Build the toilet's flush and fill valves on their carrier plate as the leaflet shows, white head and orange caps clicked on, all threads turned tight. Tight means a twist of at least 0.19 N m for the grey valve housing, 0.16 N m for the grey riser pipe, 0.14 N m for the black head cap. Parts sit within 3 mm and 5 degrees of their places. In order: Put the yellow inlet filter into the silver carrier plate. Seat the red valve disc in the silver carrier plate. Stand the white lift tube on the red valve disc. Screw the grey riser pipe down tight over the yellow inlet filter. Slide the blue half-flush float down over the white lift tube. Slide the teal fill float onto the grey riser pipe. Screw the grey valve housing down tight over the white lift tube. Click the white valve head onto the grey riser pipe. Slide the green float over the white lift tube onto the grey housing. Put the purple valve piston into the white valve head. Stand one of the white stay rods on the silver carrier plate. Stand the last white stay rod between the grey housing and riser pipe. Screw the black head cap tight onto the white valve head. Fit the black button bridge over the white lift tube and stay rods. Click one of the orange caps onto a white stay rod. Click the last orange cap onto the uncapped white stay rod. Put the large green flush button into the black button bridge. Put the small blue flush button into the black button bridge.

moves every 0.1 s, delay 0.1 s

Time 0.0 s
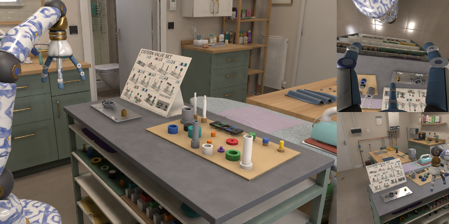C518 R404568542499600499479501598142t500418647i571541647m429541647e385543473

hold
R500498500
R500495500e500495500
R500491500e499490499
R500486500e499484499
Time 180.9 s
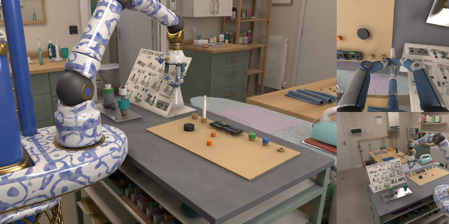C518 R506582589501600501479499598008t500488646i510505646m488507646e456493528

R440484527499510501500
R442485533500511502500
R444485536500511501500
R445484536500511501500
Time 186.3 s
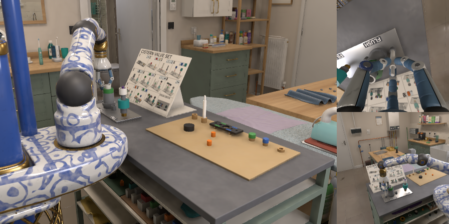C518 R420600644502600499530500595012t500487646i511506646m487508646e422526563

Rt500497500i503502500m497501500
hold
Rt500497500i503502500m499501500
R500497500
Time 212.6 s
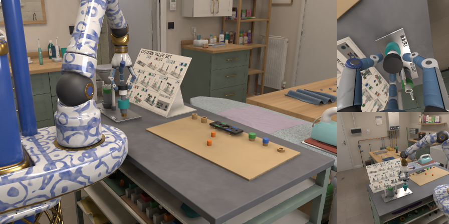C518 R451588600500600499404501527051t500467646i529517646m471517646e444488527

hold
R500499500500501500500i496498500m503498500
R500499500t500503500i496498500m503498500
Rt500503500i496498500m503498500
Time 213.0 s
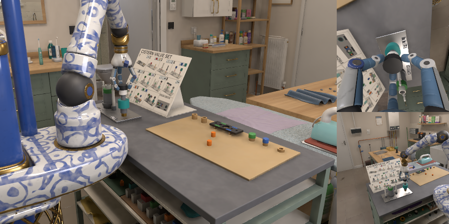C518 R450588600500600499401501517043t500470646i526515647m475515646e444488527

Rt500499500i501500500m503498500
R500500500t500503499i494496498m505497498
Rt500512495i483490492m515491493
R500500500500503500500t500520492i474485486m524486487
R500500500500514500500t500521491i473485485m525486486
R500500500500528500500
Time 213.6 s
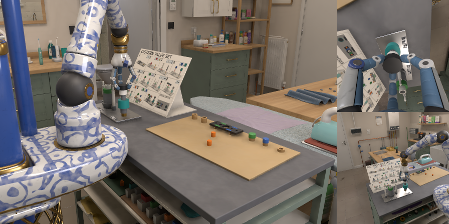C518 R450588600500600499402501519038t500472646i523513646m478513646e444488527

R500500500500542500500i475485487m524487487
R500500500500552500500
R500500499501556500500
R500500499501557500500
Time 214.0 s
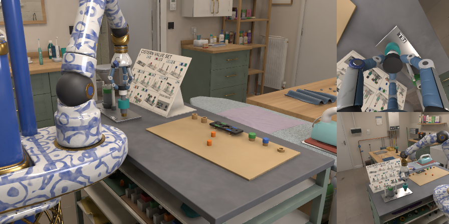C518 R451588600500600499427501568037t500473646i523513646m478512646e442488528

R500500499500557500500
R499500500500557500500e487500503
R499500500500557500500
R499500500500557500500
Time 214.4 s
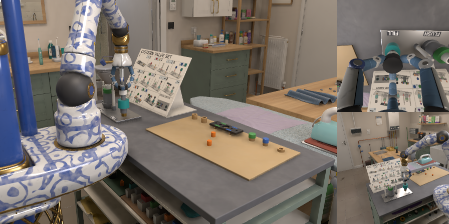C518 R451588600500600499501501600037t500473645i522513646m478512646e438488528

R499501500500557500500
R499501500500557500500
R499500500500557500500
R499501500500558500500
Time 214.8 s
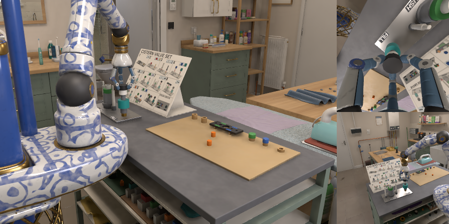C518 R451588599500600499574500567037t500473645i522513646m477512646e434488529

R499501500500557500500
R499501500499557500500
R499501501499557500500i476484487
R499501501500555500500
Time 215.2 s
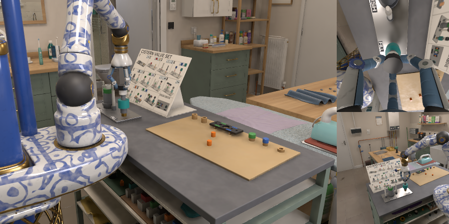C518 R451588599500600499599500489037t500473645i522513646m478513646e430488530

R499501501500547500500e488503503
R499501501500537500500t500515494i482487491m519490491
R499501501500520500500t500505499i493496498m507496498
Rt500499500i500501500m499500500
